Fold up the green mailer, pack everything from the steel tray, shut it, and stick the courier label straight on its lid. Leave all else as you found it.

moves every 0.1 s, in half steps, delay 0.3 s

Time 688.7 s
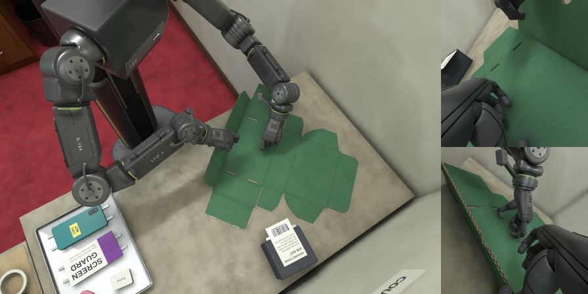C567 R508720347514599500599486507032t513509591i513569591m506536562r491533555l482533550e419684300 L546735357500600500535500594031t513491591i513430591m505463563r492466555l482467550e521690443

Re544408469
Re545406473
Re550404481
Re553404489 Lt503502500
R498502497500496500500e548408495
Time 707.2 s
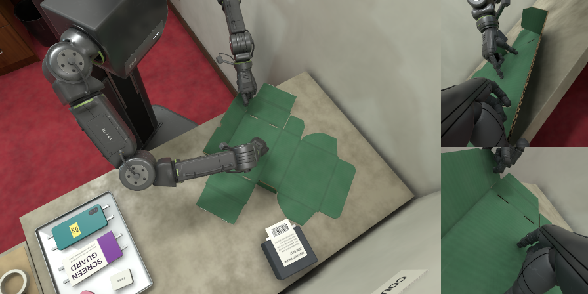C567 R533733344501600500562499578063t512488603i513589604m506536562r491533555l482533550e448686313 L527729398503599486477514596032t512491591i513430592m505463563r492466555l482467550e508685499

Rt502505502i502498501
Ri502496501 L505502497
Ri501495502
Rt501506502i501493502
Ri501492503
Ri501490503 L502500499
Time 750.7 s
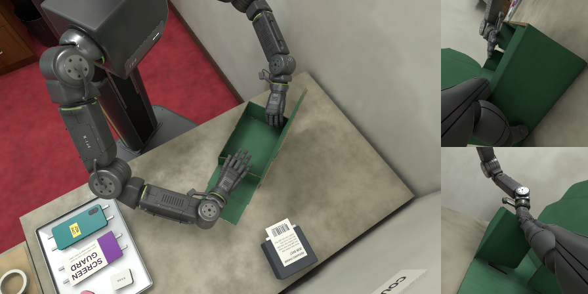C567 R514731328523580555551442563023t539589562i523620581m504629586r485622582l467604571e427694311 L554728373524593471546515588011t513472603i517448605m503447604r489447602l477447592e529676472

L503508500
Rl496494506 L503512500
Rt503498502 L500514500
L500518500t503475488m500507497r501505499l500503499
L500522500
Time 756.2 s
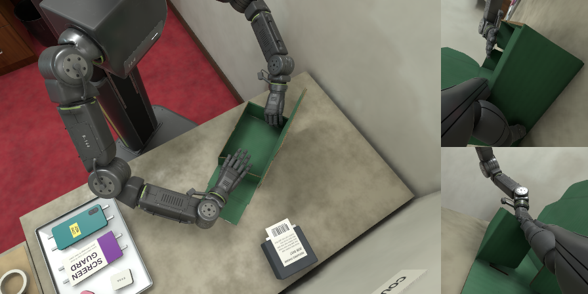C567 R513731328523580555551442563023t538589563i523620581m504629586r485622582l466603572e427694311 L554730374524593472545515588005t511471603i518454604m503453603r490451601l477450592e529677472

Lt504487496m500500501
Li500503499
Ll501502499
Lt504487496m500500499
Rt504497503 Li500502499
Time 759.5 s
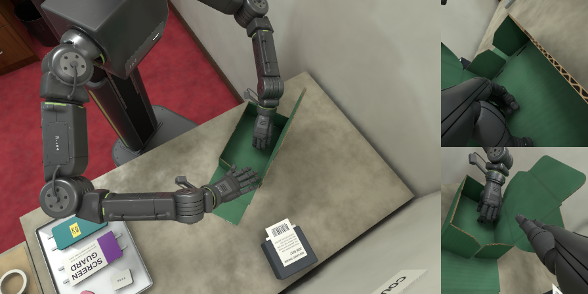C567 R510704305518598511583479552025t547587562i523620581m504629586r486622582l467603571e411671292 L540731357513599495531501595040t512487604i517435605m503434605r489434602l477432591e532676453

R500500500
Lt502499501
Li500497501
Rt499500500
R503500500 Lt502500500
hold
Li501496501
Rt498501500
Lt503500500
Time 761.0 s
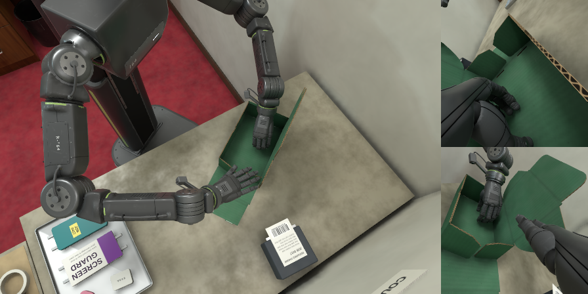C567 R511704305518598511583479552025t551584565i522619584m504625589r486621583l467603571e412671293 L540731357513599494531501595040t512487604i518435605m503434605r489434602l477432591e532676453

Rt457450512r504471458l506463467
Rt470473499l504490476 Li501494501
Rm501499496l504499492 Lt503500500
R500502497t494502500i500497501l501501495
R497516485500502503500t497508498i500492501m500500499
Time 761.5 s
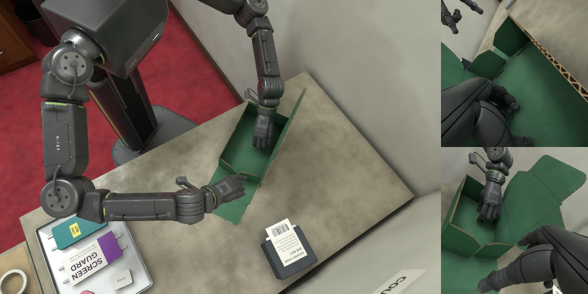C567 R511704305518598511583479552054t521496605i513590603m505537565r491535560l480532557e412671293 L540731357513599494531501595040t512487604i518435605m503434605r489434602l477432591e532676453

R492532469497502507500t498512495i500489497
R490544458496504508500t499513488i500488491
R490548458496504508500t500510490i500489490 Li500494500
R491548463496504505500t500506500i500493499m500500499r500500499 Li500493500
R492550469496502505500t500500498i500500498m500501500
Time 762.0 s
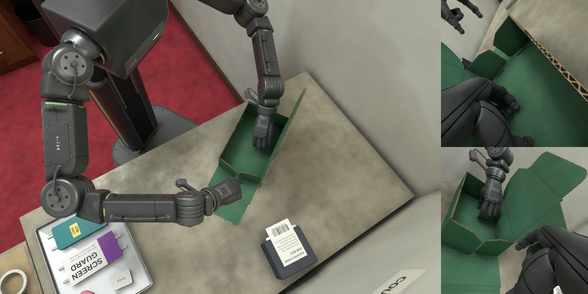C567 R510707301516598511584481551043t513502601i513578603m505536562r492534556l482533550e412672293 L540731357513599494531502595039t513487604i518435605m503434605r489434602l477432591e532676453

R493550476t500501497i500499498m500500501
R494548482t500509496i501490496m500500499r500500498l501500499
R495546486498502501500t501518496i502481495m500500497r500500497l501500498 Lt503501501
R497546490t500498498i500501496m501500500r500500501l501500500
R498546494t500496498i499504497m500500501l500500501
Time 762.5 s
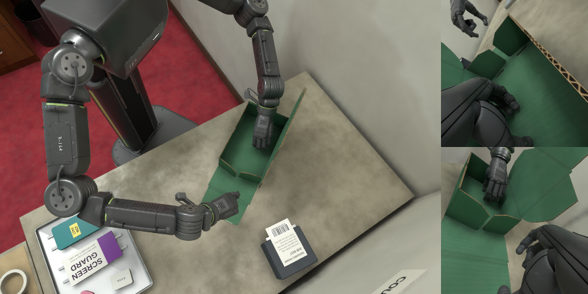C567 R508718294513599508585485550031t513510593i513570595m505537562r492534555l482533550e412674294 L540731357513599495531501595040t513486604i518435605m503434605r489434602l477432591e532676453

R499544496t500489499i499511499m500500502r500500502 Li500493501
R498544497 Lt503502500
R498542497
R499530498
hold
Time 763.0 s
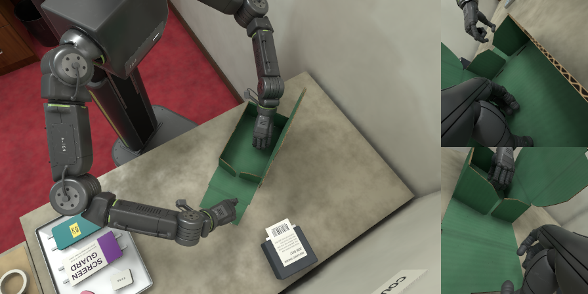C567 R507727292512599508586485550028t513511591i513567591m505537562r492534555l482533550e413678296 L540731357513599495531500595039t513486605i518435605m503434605r489434602l477432591e532676453

R500504500
hold
hold
R507512503500498500500
R513524505500496500500 Lt503502501
R517524510
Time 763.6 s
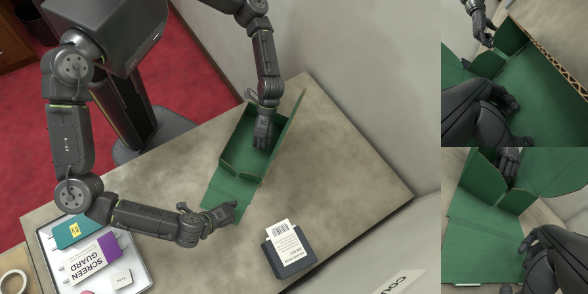C567 R507732292512599507586485550031t513510591i513569591m505537562r492534555l482533550e414679297 L540731357513599495531501595040t513487604i518435605m503434605r489434602l477432591e532676453

R514512512
R508496511 Lt503503500i501492501
R505488507
R499486496t501500500
R494490487
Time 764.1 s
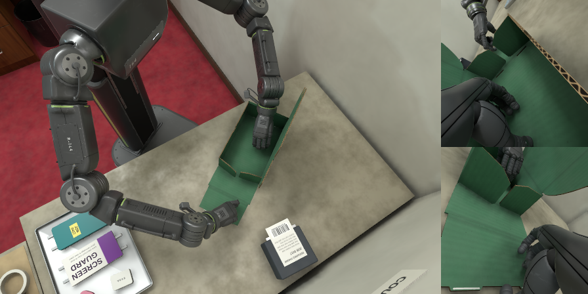C567 R509734293512599507585486551031t512509591i513569591m505537562r492534555l482533550e417681298 L540731357513599495531501595039t512487605i517435605m503434605r489434602l477432591e532676453

R494506487
R497518495 Li500491501
R506518508
R511508519
R511500519 Lt501502501
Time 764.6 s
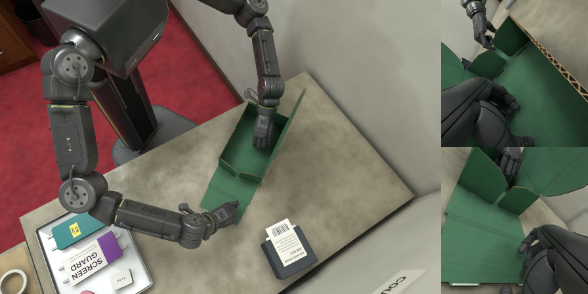C567 R508734292512599508585485551031t513509591i513569591m505537562r492534555l482533550e416681298 L540731357513599494531501595040t514487604i518435606m503434605r489434602l477432591e532676453

R508492514
R504480509t501501500
R505468511 Lt500501500
R508458514t503502499 Li501490500
R512452521
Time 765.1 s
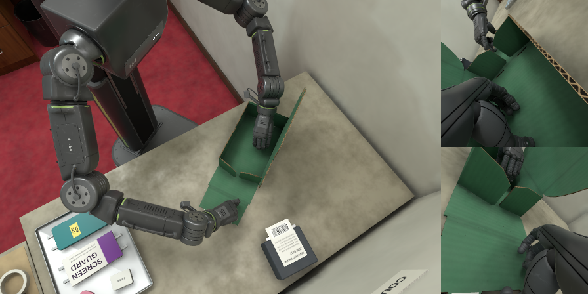C567 R509733294512599508585486551033t511508591i513569591m505537562r492534555l482533550e417681298 L540731357513599495531501595041t514488605i517436606m503434605r489434602l477432591e532676453

R515452528500496500500t504503499 Lt499499500i501489500
R517454537500492500500
R520458545500484500500t504503499e518486494 Lt499499500
R519464550501478502500t503502500i500497500 Li502489500
R511478546501474502500t502501500i501492500
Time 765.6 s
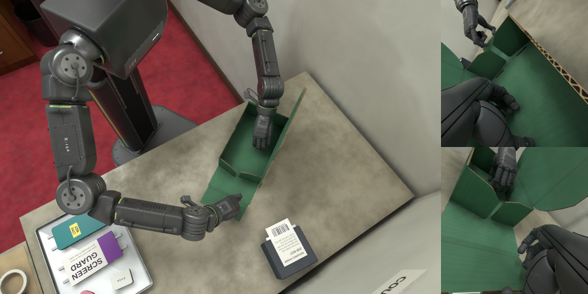C567 R511724297512599507584486553032t511508591i513569591m505537562r492534555l482533550e416678296 L540731357513599495531501595041t514488605i517435605m503434605r489434602l477432591e532676453

R499490537500472503500i501488500 Lt498499499
R489498530498472504500i501488500
R486502525498474504500i501495500 Lt498499500
R490500517498482504500i501495500 Lt498499500
R494498509i501495500
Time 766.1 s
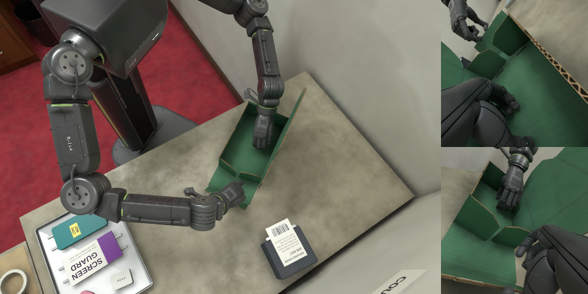C567 R512719305509599508573488567026t511509591i514558591m505537562r492534555l482533550e420676296 L540731357513599495531501595041t513487604i518434605m503434605r489434602l477432591e532676453

Ri500495500
Ri500495500 Li501491501
Ri500495500
R500500500i501495500 Lt498500501
Ri501495500 Li501491501
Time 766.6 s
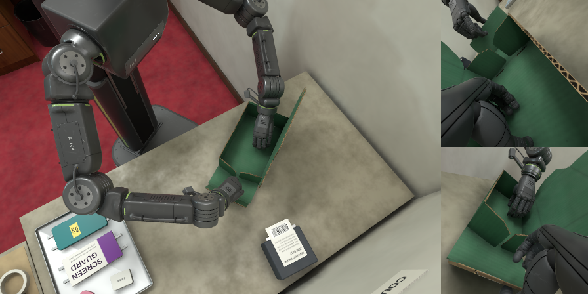C567 R510719307507599508568490573023t512509591i515551592m505537562r492534555l482533550e421676296 L540731358513599495531501595040t513487604i518433605m503434605r489434602l477432591e532676453

Ri501495500
Rt501501500i500499500
Rt501506499i501497497m500500499r500500499l500500499 Li501491501
Rt501513498i501492493m500500497r500500497l500500498
Rt502520496i503486489 Lt499500500
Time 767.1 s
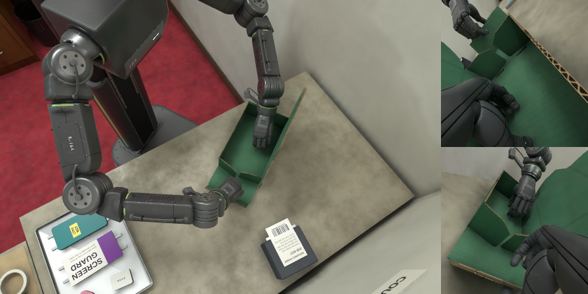C567 R510719307507599508568489573019t512509591i516544592m505537562r492534555l482533550e421676296 L540731357513599495531501595040t512487605i518434606m503434605r489434602l477432591e532676453

Rt502517496m500500497l501500498 Li501491500
Rt502516495i503488494m500500497r500500498l501500498
Rt502518493i502490496r500500498 Lt500500499
R502496503t502518491i502489494m500500497r500500498l500500498
R508476514497498502500t503518489i503489491r500500498l500500498
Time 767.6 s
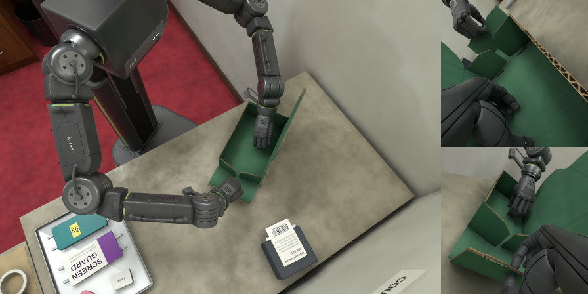C567 R510718307507599508568490573000t514523591i518535585m505537558r492534552l483533547e421676296 L540731357513599494531501595040t512487605i518434606m503434605r489434602l477432591e532676453

R517452527493496505500i503488489m500500498r500500498
R525438546490494510500m500500498r499500498l500500498
R533438560486494512500e553466495
R539448573483496514500e563456495 Lt501500500
R543462578482498516500i504487487m500501498r500501499l500501499e569448497
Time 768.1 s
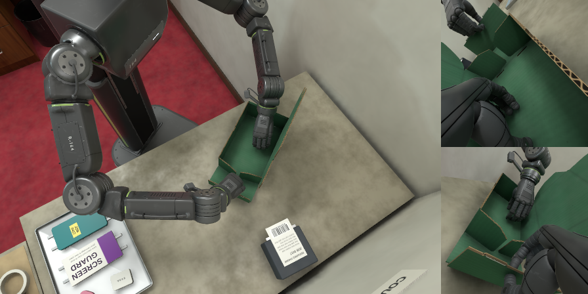C567 R512713310504600505567493574000t513524593i517536588m505537555r492534549l482533545e423674295 L540731357513599494531502595040t512487604i517434605m503434605r489434602l477432591e532676453

R544476579482500516500e576446503
R543490578483500514500e577456512 Lt501500501
R539504573486500512500e570472519
R535514563490500510500e562482522
R526514543i504485484r500501499l500501500
